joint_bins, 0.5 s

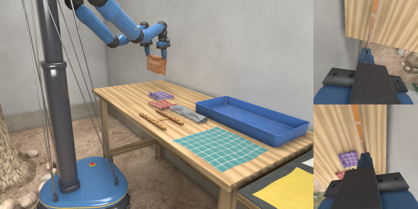R joints -26 52 55 -4 -99 -64, 669 61 253, 14 0 -99, 99 0 14, 3. L joints 10 40 76 2 -108 -99, 669 308 253, 15 0 -99, -99 0 -15, 3. Torso joints 753. Base. Camera -331 -1378 478, 52 79 -32, 84 -54 1

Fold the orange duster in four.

128 129 128 128 128 128 15 128 128 129 128 127 128 14 132 128 128 128
